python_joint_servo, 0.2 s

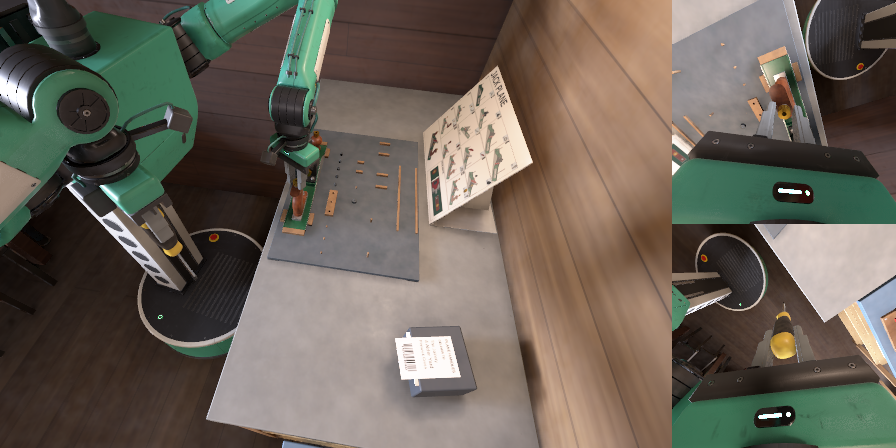R joints 117 60 -78 127 -56 108 5, 376 -256 335, -1 1 -100, 94 -35 -1, 28. L joints 121 25 -118 120 110 -65 152, 453 67 142, -1 -1 -100, -94 35 0, 25. Torso joints 614. Base. Camera 694 -435 716, -15 57 -81, 95 31 4
right.servo_j([2.043, 1.051, -1.363, 2.219, -0.979, 1.883, 0.079])
right.gripper.move(0.028)
left.servo_j([2.115, 0.442, -2.059, 2.089, 1.918, -1.138, 2.658])
left.gripper.move(0.025)
torso.move(0.614)
base.move(0.000, 0.000, 0.000)

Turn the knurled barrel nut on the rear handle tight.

right.gripper.move(0.000)
left.servo_j([2.116, 0.443, -2.059, 2.091, 1.919, -1.139, 2.659])
left.gripper.move(0.000)
